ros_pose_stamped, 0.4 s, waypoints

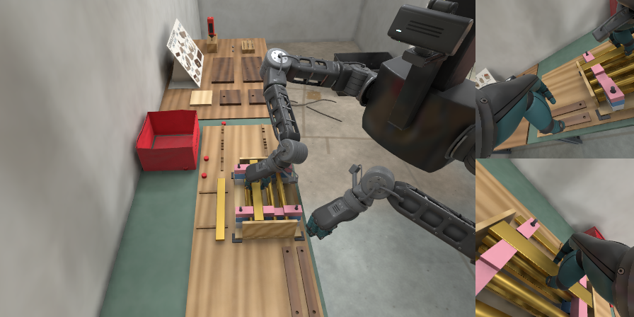R 548 -166 892, -9 -17 -98, 87 -49 0, 16, tips 15 25 124, 15 67 126, 7 45 63, -10 43 56. L 515 115 967, 0 0 -100, -97 26 0, 26, tips 15 -18 124, 15 -76 125, 6 -43 74, -10 -40 66. Base. Camera 937 372 1698, -36 -61 -70, -86 52 -1
right_pose: {position: {x: 0.5484, y: -0.1659, z: 0.8924}, orientation: {x: 0.860, y: 0.501, z: -0.081, w: 0.049}}
right_gripper: {position: 0.0162}
right_thumb: {thumb_x: 0.0150, thumb_y: 0.0246, thumb_z: 0.1244}
right_index: {index_x: 0.0151, index_y: 0.0668, index_z: 0.1258}
right_middle: {middle_x: 0.0068, middle_y: 0.0448, middle_z: 0.0626}
right_ring: {ring_x: -0.0098, ring_y: 0.0431, ring_z: 0.0556}
left_pose: {position: {x: 0.5147, y: 0.1154, z: 0.9665}, orientation: {x: -0.609, y: 0.793, z: 0.001, w: 0.002}}
left_gripper: {position: 0.0263}
left_thumb: {thumb_x: 0.0149, thumb_y: -0.0183, thumb_z: 0.1245}
left_index: {index_x: 0.0146, index_y: -0.0757, index_z: 0.1255}
left_middle: {middle_x: 0.0061, middle_y: -0.0433, middle_z: 0.0739}
left_ring: {ring_x: -0.0098, ring_y: -0.0401, ring_z: 0.0660}
base: {forward: 0.0000, left: 0.0000, turn_left: 0.000}

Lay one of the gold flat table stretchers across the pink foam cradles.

right_pose: {position: {x: 0.5492, y: -0.1668, z: 0.9046}, orientation: {x: 0.860, y: 0.501, z: -0.081, w: 0.049}}
right_gripper: {position: 0.0252}
right_thumb: {thumb_x: 0.0149, thumb_y: 0.0172, thumb_z: 0.1244}
right_index: {index_x: 0.0149, index_y: 0.0746, index_z: 0.1258}
right_middle: {middle_x: 0.0068, middle_y: 0.0443, middle_z: 0.0650}
right_ring: {ring_x: -0.0098, ring_y: 0.0421, ring_z: 0.0576}
left_pose: {position: {x: 0.5147, y: 0.1155, z: 0.9666}, orientation: {x: -0.609, y: 0.793, z: 0.000, w: 0.002}}
left_thumb: {thumb_x: 0.0142, thumb_y: -0.0184, thumb_z: 0.1244}
left_index: {index_x: 0.0145, index_y: -0.0756, index_z: 0.1255}
left_middle: {middle_x: 0.0057, middle_y: -0.0433, middle_z: 0.0735}
left_ring: {ring_x: -0.0098, ring_y: -0.0401, ring_z: 0.0654}
base: {forward: 0.0002, left: -0.0001, turn_left: 0.000}
